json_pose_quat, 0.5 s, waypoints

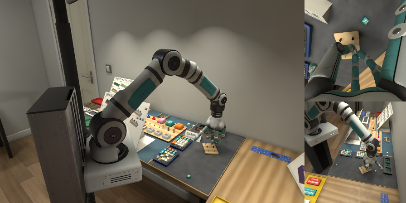R 658 154 64, 1 0 -100, 17 -99 0, 12, tips 0 -14 147, 111 -36 131, 8 11 146, -8 12 147, -111 -36 131. Base. Camera 55 -645 644, 26 90 -34, 96 -28 -2
{"arm": {"position": [0.658, 0.154, 0.064], "rotation": [0.002, -0.997, -0.083, -0.006], "gripper": 0.012, "thumb": [0.000, -0.014, 0.147], "index": [0.111, -0.036, 0.131], "middle": [0.008, 0.011, 0.146], "ring": [-0.008, 0.012, 0.147], "little": [-0.111, -0.036, 0.131]}, "base": [0.000, 0.000, 0.000]}

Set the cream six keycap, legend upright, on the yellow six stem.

{"arm": {"position": [0.459, 0.132, 0.063], "rotation": [0.001, -0.982, 0.191, 0.000], "gripper": 0.011, "thumb": [0.000, -0.013, 0.146], "index": [0.111, -0.037, 0.131], "ring": [-0.008, 0.011, 0.146]}, "base": [0.000, 0.000, -0.001]}
